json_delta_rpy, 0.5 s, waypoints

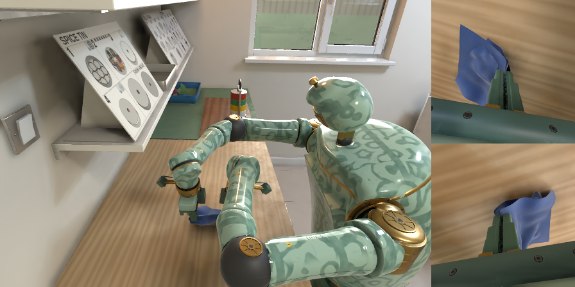R 562 8 69, -8 -17 -98, -4 -98 17, 3. L 449 9 71, 13 -19 -97, 3 98 -19, 2. Base. Camera 480 656 676, 3 -88 -47, -100 -4 2

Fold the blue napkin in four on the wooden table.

{"right": {"position": {"x": 0.7, "y": 34.7, "z": -28.2}, "rotation": {"roll": -3.3, "pitch": -0.5, "yaw": -0.1}, "grip": 0.02}, "left": {"position": {"x": 0.0, "y": 34.4, "z": -29.0}, "rotation": {"roll": -3.6, "pitch": 0.0, "yaw": 0.0}, "grip": 0.00}, "base": {"forward": 0.1, "left": 0.2, "turn_left": 0.0}}
